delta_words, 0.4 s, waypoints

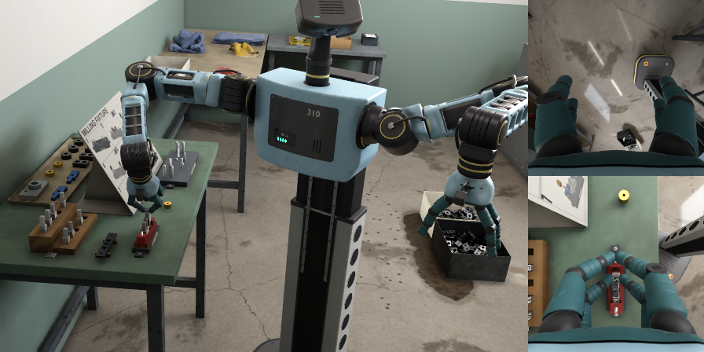R -285 764 1454, 2 86 50, 100 0 -5, 0, tips 19 -7 131, 19 6 130, -19 11 131, -19 -11 131. L 408 548 973, 0 100 0, -84 0 54, 112, tips 19 66 131, 19 -66 131, -19 -66 131, -19 66 131. Base. Camera 867, 2 41 91, 100 -5 0

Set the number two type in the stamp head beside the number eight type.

R left 1 down 13 away 1 tipaway 0t500502499i500497498m500494498r500506498 L right 0 tipaway 0 B500500500
